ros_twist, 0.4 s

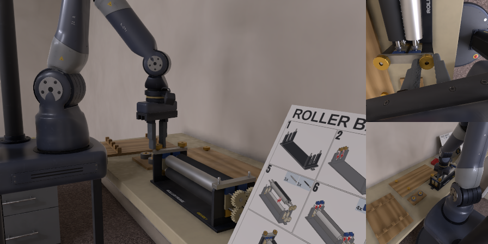R 287 -151 117, 0 1 -100, -97 -25 0, 25. Base. Camera -94 -979 337, 48 86 -17, 87 -49 0

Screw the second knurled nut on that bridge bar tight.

twist: {linear: {x: 0.001, y: 0.000, z: -0.001}, angular: {x: 0.00, y: 0.01, z: -2.05}}
gripper: {position: 0.016}
cmd_vel: {linear: {x: 0.000, y: 0.000}, angular: {z: 0.000}}
